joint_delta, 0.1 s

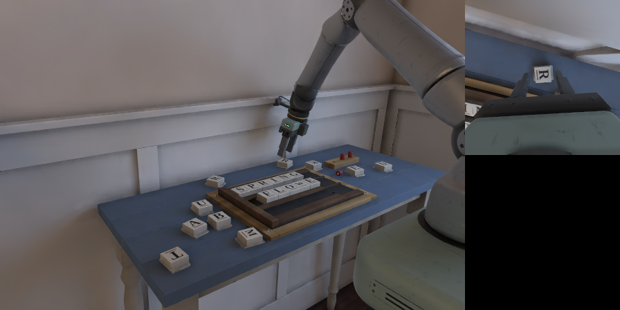R joints 10 50 -12 83 29 39 -59, 671 -161 857, 24 9 -97, 34 -94 0, 54. Torso joints 521. Base. Camera -154 639 1212, 78 -55 -31, -57 -82 1

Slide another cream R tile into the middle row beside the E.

R505516508500504483493500 B500500500
